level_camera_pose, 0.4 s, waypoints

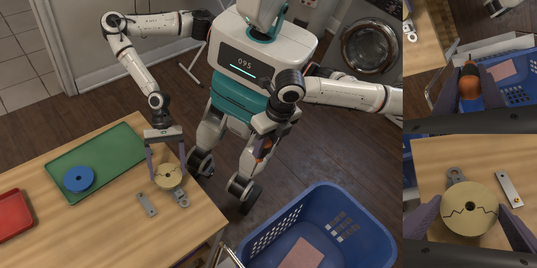R -30 955 542, 16 70 -69, -98 1 -22, 99. L 243 725 502, 1 100 -1, 86 0 50, 29. Base. Camera 999, 7 79 60, 100 -9 0
R492739386516570431402501478099 L561681376501600499586500550029 B500500500

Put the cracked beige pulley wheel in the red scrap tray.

R482728390512571430401500484089 L561681376501600499586500550000
